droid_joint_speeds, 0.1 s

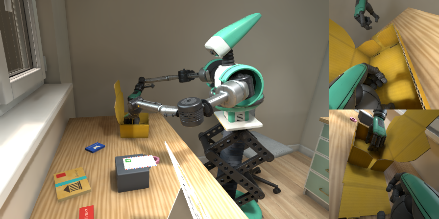R joints 82 53 -79 69 123 -61 -64, 596 -248 48, -1 16 -99, 40 91 14, 28, tips 16 17 107, 16 77 107, 6 44 74, -10 40 66, -22 39 60. L joints 82 36 -83 84 93 -51 -29, 563 48 17, 0 0 -100, -35 94 0, 45, tips 15 -17 125, 21 -77 125, 4 -76 125, -12 -77 122, -27 -79 109. Torso joints 196. Base. Camera 413 1108 495, -1 -95 -31, -100 0 5

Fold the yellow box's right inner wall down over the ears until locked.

[0.01, -0.23, 0.07, -0.36, -0.01, -0.51, -0.66, 0.71, 0.000, 0.000, 0.000, 0.000, 0.000, 0.000, 0.000, 0.000, 0.000, 0.000, 0.000, 0.000, 0.000, 0.000, 0.000, 0.00, 0.00, 0.00, 0.01, 0.00, 0.00, 0.00, 0.69, 0.000, 0.000, 0.000, -0.001, 0.010, 0.010, 0.000, 0.000, 0.000, 0.000, 0.000, 0.000, 0.000, 0.000, 0.000, 0.000, 0.000, 0.000, 0.00]
